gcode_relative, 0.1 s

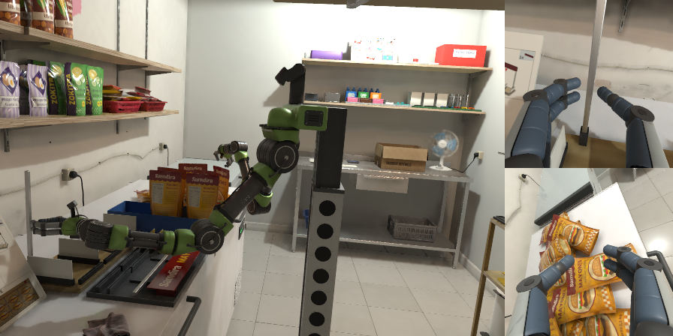R 451 -680 1104, 25 -74 -63, -90 6 -42, 42, tips 0 -30 146, 12 29 147, -12 29 147. L 823 475 1039, 100 10 -1, 10 -100 1, 24, tips 0 21 145, 12 -20 146, -12 -20 146. Base. Camera 14 1624 1477, 11 -98 -17, -99 -12 6

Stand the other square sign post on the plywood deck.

T1 G91 G1 X-0.4 Y0.2 Z0.3 A0.0 B0.0 C0.0 S42.4
T2 G91 G1 X-18.1 Y-5.2 Z1.5 A-2.8 B2.9 C2.8 S23.8
